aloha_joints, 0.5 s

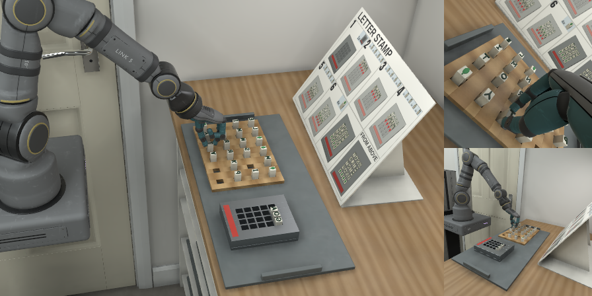R joints -54 10 -46 128 7 8 4, 469 64 43, 0 0 -100, 100 -1 0, 3, tips 13 28 105, 13 51 106, 5 36 62. Torso joints 534. Base. Camera 232 -1017 913, 19 76 -63, 98 -22 3
[-0.940, 0.181, -0.806, 2.241, 0.120, 0.140, 0.077, 0.03, 0.013, 0.028, 0.105, 0.013, 0.051, 0.106, 0.005, 0.036, 0.062, 0.534, 0.000, 0.000, 0.000]

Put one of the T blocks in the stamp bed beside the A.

[-0.927, 0.099, -0.892, 2.167, 0.137, 0.272, -0.051, 0.00, 0.014, 0.041, 0.100, 0.015, 0.040, 0.102, 0.005, 0.036, 0.056, 0.534, 0.000, 0.000, 0.000]
